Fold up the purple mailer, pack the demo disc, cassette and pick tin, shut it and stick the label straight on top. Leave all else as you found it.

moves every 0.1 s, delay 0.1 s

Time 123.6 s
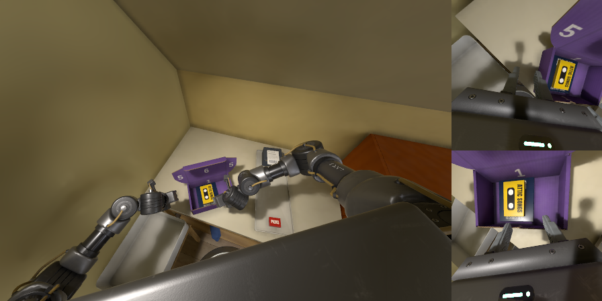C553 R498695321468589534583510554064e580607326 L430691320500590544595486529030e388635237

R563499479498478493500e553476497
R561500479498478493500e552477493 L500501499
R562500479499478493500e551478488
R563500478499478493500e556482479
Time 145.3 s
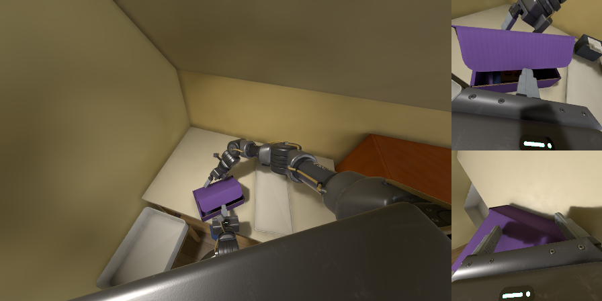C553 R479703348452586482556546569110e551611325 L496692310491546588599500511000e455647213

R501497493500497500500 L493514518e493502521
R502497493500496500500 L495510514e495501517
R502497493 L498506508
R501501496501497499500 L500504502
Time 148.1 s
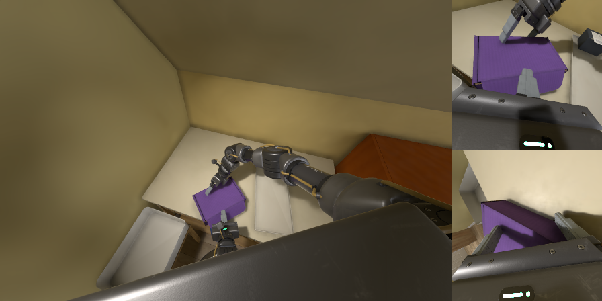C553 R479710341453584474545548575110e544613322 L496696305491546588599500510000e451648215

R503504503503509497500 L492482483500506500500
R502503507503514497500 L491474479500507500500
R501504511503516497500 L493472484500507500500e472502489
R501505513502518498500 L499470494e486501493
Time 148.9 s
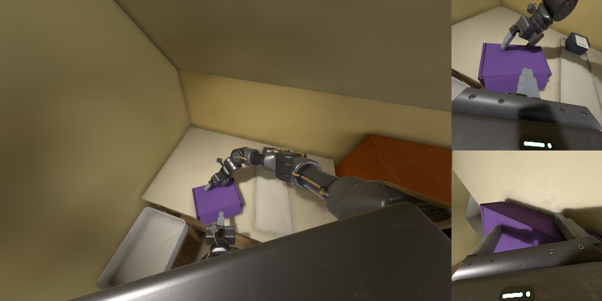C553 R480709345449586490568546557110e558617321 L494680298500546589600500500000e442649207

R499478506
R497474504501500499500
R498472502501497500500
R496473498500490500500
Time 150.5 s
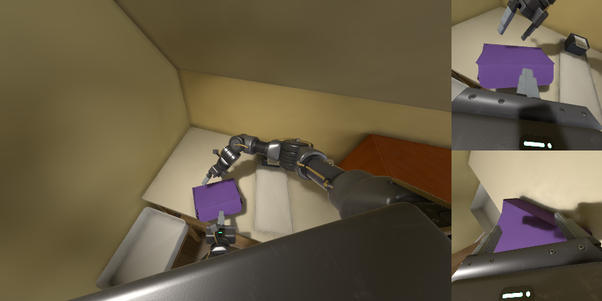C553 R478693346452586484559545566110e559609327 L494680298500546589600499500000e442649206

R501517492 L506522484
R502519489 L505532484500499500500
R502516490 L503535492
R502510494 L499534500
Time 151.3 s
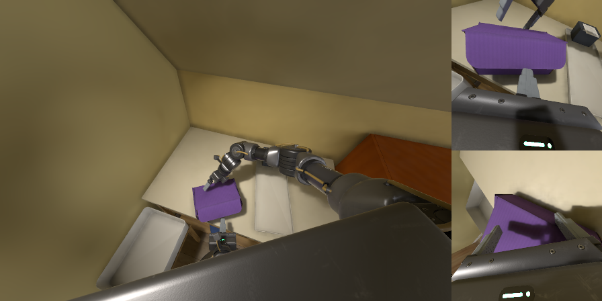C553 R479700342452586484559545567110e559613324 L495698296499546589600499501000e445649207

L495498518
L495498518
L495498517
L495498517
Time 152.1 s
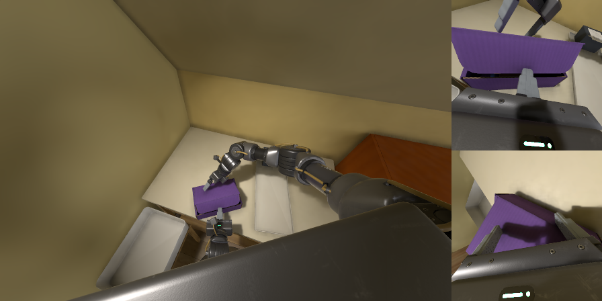C553 R479700342452586484559545567110e559613324 L491697310499546589600499501000e442649216

L498499506
hold
hold
R501505499500500499500
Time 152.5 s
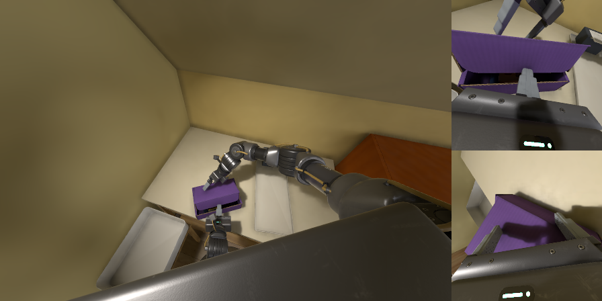C553 R479700342451586484559546567110e559613324 L491697312499546589600499501000e442649217

R500508499 L498500500
R500511499 L499503499500501500500
R500514499 L499507498
R501514499 L500508497
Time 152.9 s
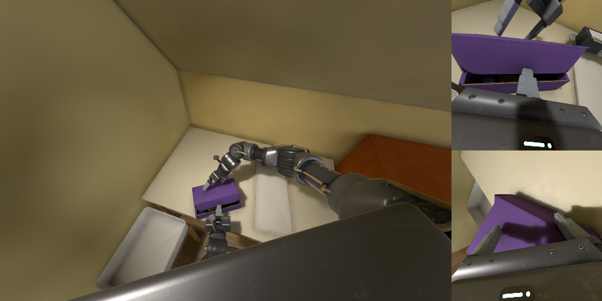C553 R478702343451586484558546567110e557614324 L490698312500546589600499500000e441650217

R501514499 L500508496
R501513499 L501506496
R501513498 L501505496
R501513498501501498500 L501503498
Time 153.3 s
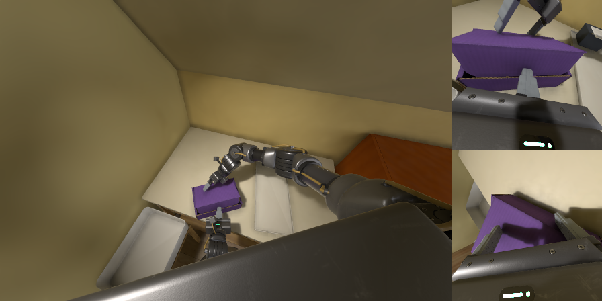C553 R478704343451585484558547567110e556614323 L491701310500546589600499500000e442649216

R502512499 L501500500
hold
R502508499
hold
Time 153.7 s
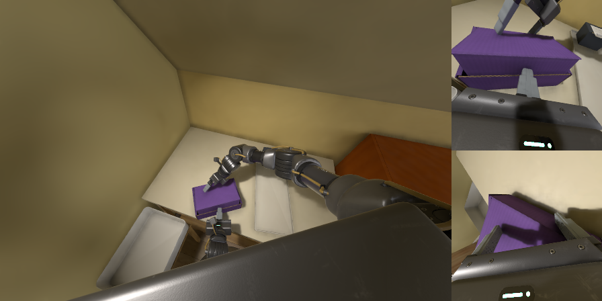C553 R478705343450585484558546567110e555615323 L491701309500546589600499500000e443649216

hold
L500496493
L500491484
R502510499 L499489477e493500485
R501514499 L500489478
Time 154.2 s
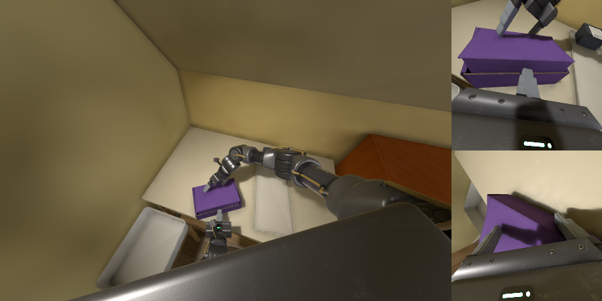C553 R478706342451586484559546567110e555615322 L491698304500546589600499500000e441649212

R501517499 L499493485
R501517499500501499500
R501512499
hold
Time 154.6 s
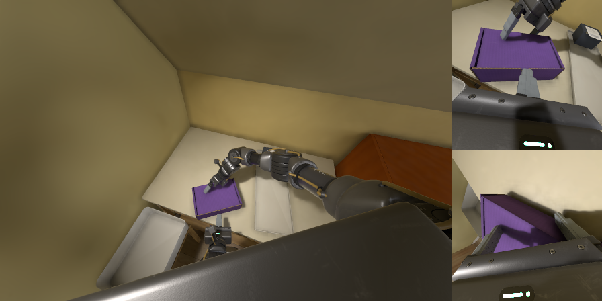C553 R478710343450585484558546567110e552616321 L491697301500546589600499500000e440649210

R501509499 L500501501
hold
hold
hold
hold
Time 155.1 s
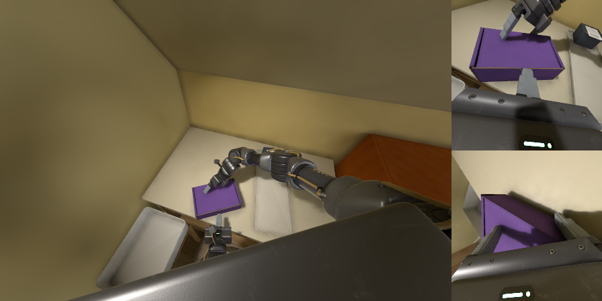C553 R478710343450585483558547566110e551616321 L491697301500546589600499500000e440649210

hold
L499499501
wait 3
R509494502
R518478506e533490511
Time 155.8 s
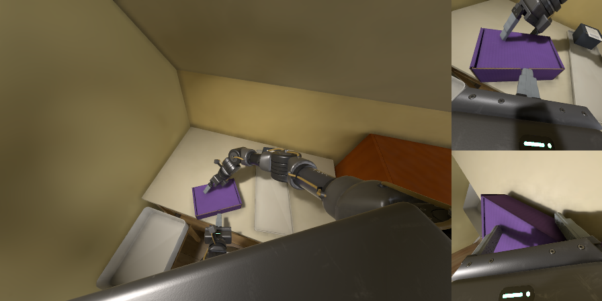C553 R478710343450585483558547566110e553616321 L491696301500546589600499500000e440649210

R524458513506500500500e552483515 L500499501
R523451518512497503500
R516456523522494507500
R507467526530492509500 L501500499
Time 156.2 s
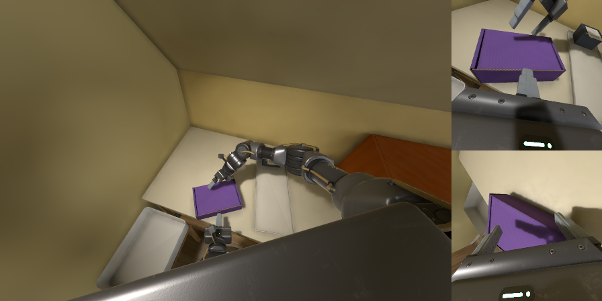C553 R487695347449586492557541572110e573610325 L491696301500546589600499500000e440649209

R507476528535492508500
R513481529537493505500
R521488527534496501500
R528494525531498497500e530502487
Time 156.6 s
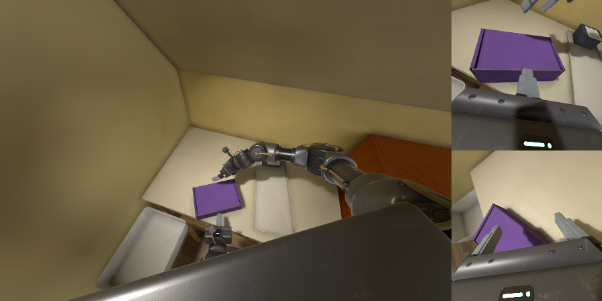C553 R491686358441577524546508589110e589611320 L491696301500546589600499500000e440649209

R539499524531500492500e529501486
R548501523531501488460e529502484
R555501519528503485460e529502482
R558500515524504484460e525501484
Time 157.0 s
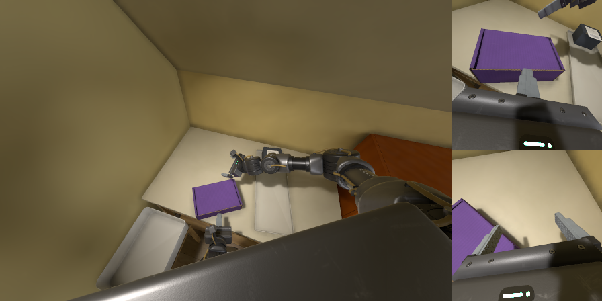C553 R506685367450568553543466584099e600611315 L491696301500546589600499500000e440649209

R559503511521505482460e521501485 L499501500
R561506508518506481463e517503485
R563508503516507480500e515504485 L499500500
R565511499513507479500e513505486
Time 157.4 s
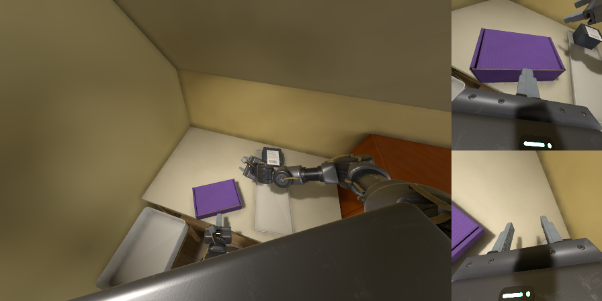C553 R529686371470561573536436568042e607611309 L491696301500546589600499500000e440649209

R565516494511507478500e509508486
R564520492508507478500e504510486 L500501499
R564521490507508479500e501512486 L500500500
R560522491506508480500e498513487
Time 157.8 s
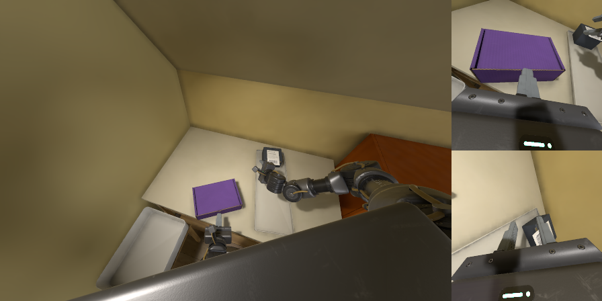C553 R555693369493556583521420556041e611614304 L491696300500546589600499500000e440649209

R549524498505506484500e493515490
R533523507504504489500e489514494
R516518509502502494500 L500501500
hold
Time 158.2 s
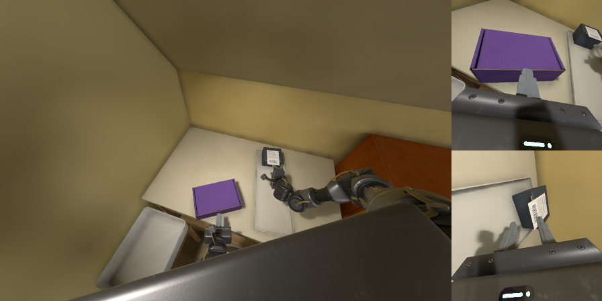C553 R572701369510550586508413549041e608619301 L491696301500546589600499500000e440649209

R500500501 L500499500
hold
L500499499
R501500504
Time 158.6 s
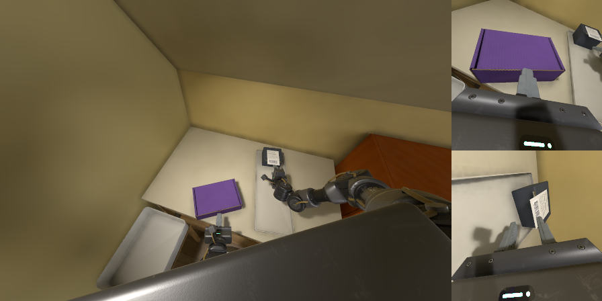C553 R573702370511550586508413549041e608619301 L491696301500546589600499500000e440649209

R502500512
R502499519
R502499521
R502501522 L500501500
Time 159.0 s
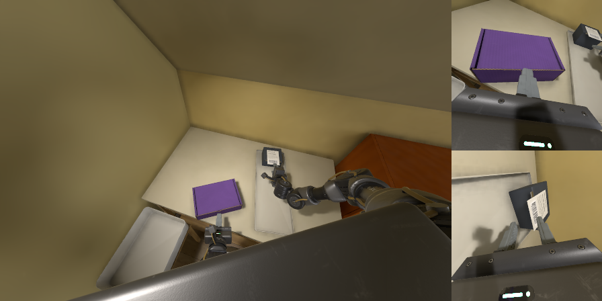C553 R573702375511550586508413549041e607618302 L491696300500546589600499500000e440649209

R503500521 L500500500
R503499516
R502499508
hold
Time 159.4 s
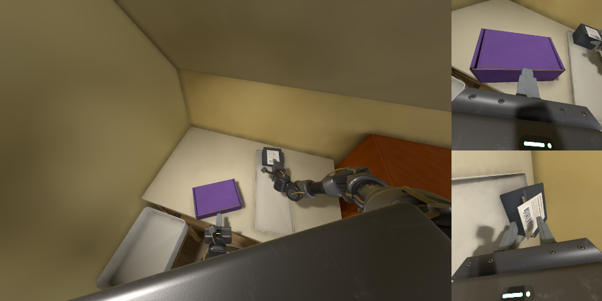C553 R575702382511550586508413549041e606618304 L491696300500546589600499500000e440649209

hold
R500500500500499500460
hold
R500500500500500500500
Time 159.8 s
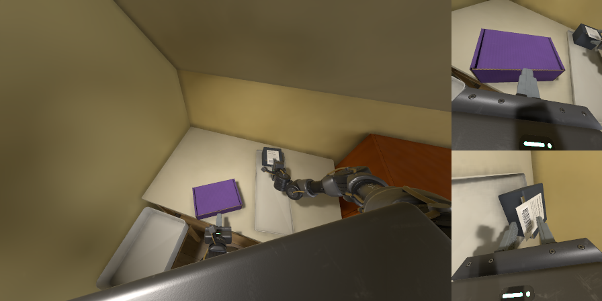C553 R575702382510550586507413549025e606618304 L491696301500546589600499500000e440649209

hold
hold
R499503500 L499501500
R499503499 L500502501
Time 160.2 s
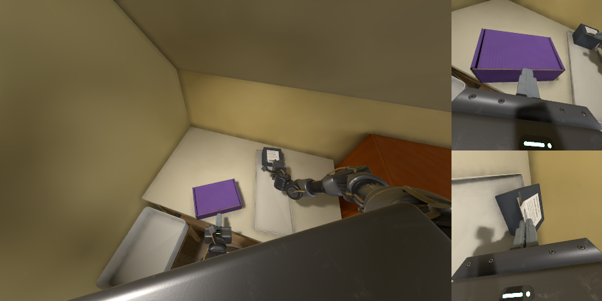C552 R575700383510548587507412547001e606618305 L491696301500546589600499500000e440649210

R499497501
R499491503
R499484505e510485507
R500479507
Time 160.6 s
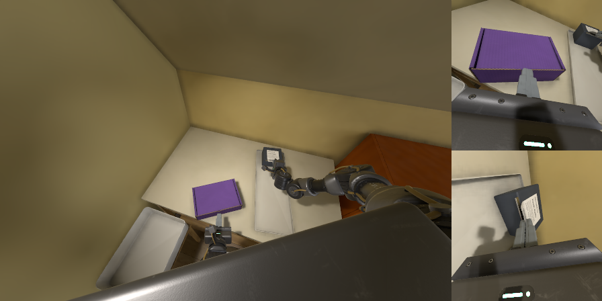C553 R574696384510550586507413549000e608615305 L491696301500546589600499500000e440649209

R500480507
R501480506
R501479505
R502474503 L501498500
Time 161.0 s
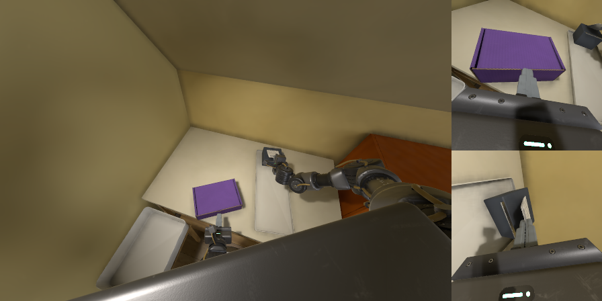C553 R575689386510550586507413549000e612609307 L491696300500546589600499500000e440649209

R501469501
R500472500
R500484500
hold
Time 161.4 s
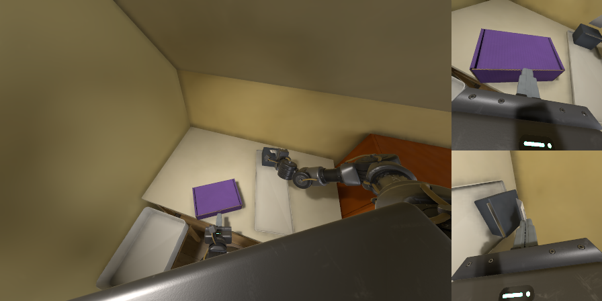C553 R575679386510550586507413549000e618604307 L491696301500546589600499500000e440649209

hold
hold
R484499491500490500500
R468498481500480500500e505494500
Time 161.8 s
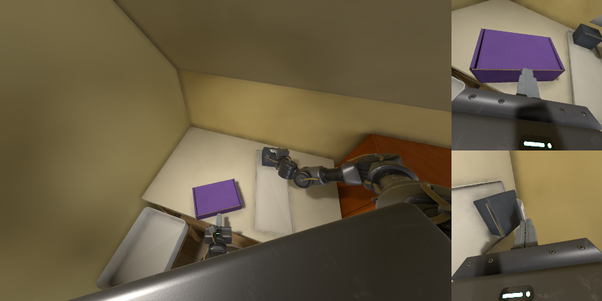C553 R574680385507550586506413550000e618604307 L491696300500546589600499500000e440649209

R456497472500472500500e507492500
R451497469500469500500e507492500
R449498467500467500500e506493499
R449497467500467501500e504492502
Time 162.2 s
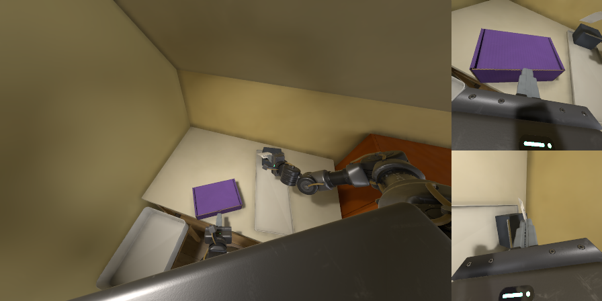C553 R556678374474550583486413548000e620601307 L491696301500546589600499500000e440649209

R449498465500467501500e502492504
R449498464500467500500e499493507 L498498500
R448498464500466500500e495493510 L492486499
R448499464500466500500e491493514 L485475499499501499513
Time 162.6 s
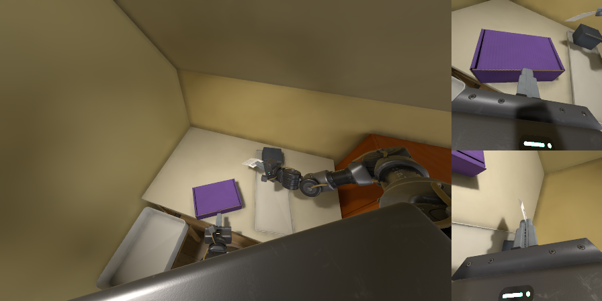C553 R534678359438550560465413535000e620598309 L489693300500546589600499500000e438649209

R448500465500467500500e485495517 L478475508495505494500
R447501466500467500500e479496521 L473482519491509488500
R447502467499467500500e474496523 L471490529487512483500
R448503467499467500500e468497526 L472496533485514482500
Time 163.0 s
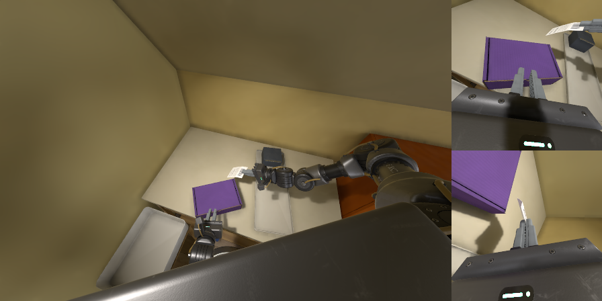C553 R516678347420550533454413520000e613596317 L481687306515554583599485491013e418648213

R450502468499468500500 L472499534485515482500
R453503469500469500500 L473502531485514483500
R456504469500469500500 L474501527485514483500
R458506468500470500500 L476501525485513484500
